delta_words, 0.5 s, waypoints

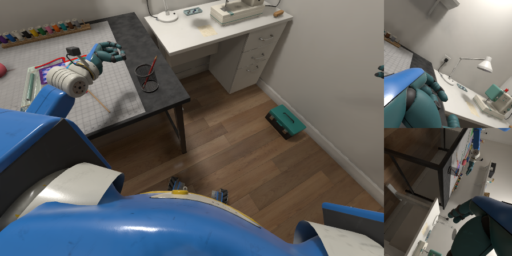R 594 264 328, 3 47 88, -100 -1 4, 96, tips 15 -12 123, 21 106 124, 4 106 126. L -253 308 512, 84 17 52, 53 0 -85, 17, tips 17 -25 107, 17 -69 108, 6 -44 74. Base. Camera 1292, 0 87 50, 100 0 0

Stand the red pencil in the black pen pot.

R right 0 tipaway 0t500500500i500500500m500500500 L left 71 up 28 away 3 tipaway 0 open 1t500500500i500499500m500500500 B500500500
